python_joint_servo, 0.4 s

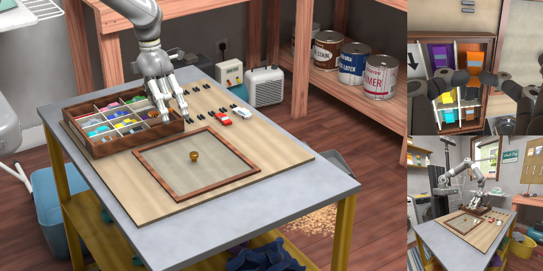R joints -53 52 -56 106 29 57 54, 594 56 96, 0 -16 -99, -2 -99 16, 12, tips 0 -20 158, 30 105 171, 0 16 160, -30 105 171. Torso joints 770. Base. Camera -33 -1313 914, 42 74 -52, 86 -51 -4
arm.servo_j([-0.919, 0.899, -0.974, 1.857, 0.499, 0.991, 0.935])
arm.gripper.move(0.012)
arm.move_thumb(0.000, -0.020, 0.158)
arm.move_index(0.030, 0.105, 0.171)
arm.move_middle(0.000, 0.016, 0.160)
arm.move_ring(-0.030, 0.105, 0.171)
torso.move(0.770)
base.move(0.000, 0.000, 0.000)

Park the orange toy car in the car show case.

arm.servo_j([-0.908, 0.932, -0.965, 1.851, 0.543, 0.989, 0.913])
arm.gripper.move(0.000)
arm.move_thumb(0.000, -0.018, 0.157)
arm.move_index(0.030, 0.106, 0.170)
arm.move_middle(0.000, 0.011, 0.158)
